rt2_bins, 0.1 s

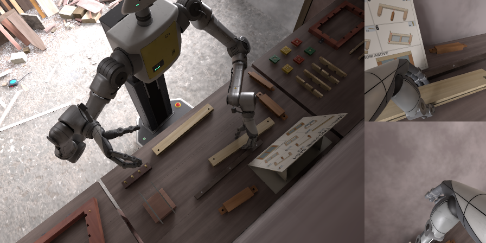R 435 -414 571, 66 73 -19, 73 -68 -4, 104, tips 9 -10 133, 25 112 135, 7 113 135, -11 113 131. L 596 24 28, -12 -49 -87, -97 24 0, 46, tips 14 -20 134, 25 -81 136, 7 -84 135, -11 -81 131. Base. Camera 825 -525 1388, -36 29 -89, 74 67 -8

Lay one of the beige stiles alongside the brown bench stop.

0 128 128 128 128 128 128 0 128 128 128 128 128 128 128 128 128 128 128 128 128 128 128 128 128 128 167 128 122 127 128 133 127 128 131 128 128 127 128 128 128 128
